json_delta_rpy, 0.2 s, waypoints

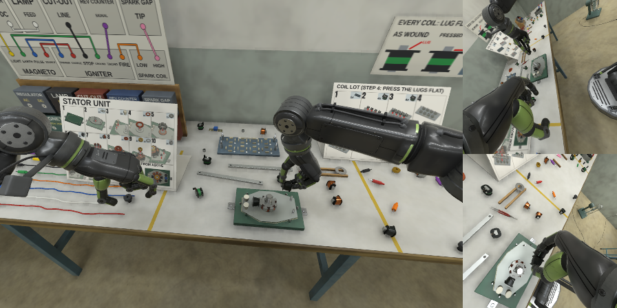R 502 -114 945, 0 33 -95, 3 -95 -33, 20, tips 15 28 124, 23 63 125, 7 63 125, -10 43 56, -22 42 51. L 360 256 1005, -1 0 -100, -36 93 0, 37, tips 15 -11 114, 15 -83 115, 6 -43 74, -10 -40 66, -21 -39 60. Base. Head 6 41. Camera 107 10 1383, 75 7 -66, 10 -100 0

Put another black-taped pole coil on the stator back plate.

{"right": {"position": {"x": 1.0, "y": -0.4, "z": -14.1}, "rotation": {"roll": -1.1, "pitch": 0.5, "yaw": 0.0}, "grip": 0.05, "thumb": {"thumb_x": 0.8, "thumb_y": 9.5, "thumb_z": -2.3}, "index": {"index_x": -0.3, "index_y": -4.8, "index_z": -1.7}, "middle": {"middle_x": -0.3, "middle_y": -4.9, "middle_z": -1.8}, "ring": {"ring_x": -0.1, "ring_y": -0.6, "ring_z": 0.3}, "little": {"little_x": 0.6, "little_y": -0.4, "little_z": 0.3}}, "left": {"position": {"x": -0.2, "y": 0.0, "z": 0.1}, "thumb": {"thumb_x": -0.1, "thumb_y": 0.0, "thumb_z": 0.0}, "index": {"index_x": 0.0, "index_y": 0.3, "index_z": 0.0}, "middle": {"middle_x": 0.0, "middle_y": -0.2, "middle_z": -0.3}, "little": {"little_x": 0.2, "little_y": 0.0, "little_z": 0.1}}, "base": {"forward": 0.1, "left": 0.0, "turn_left": 0.0}, "head": {"pan": 0.1, "tilt": 0.0}}
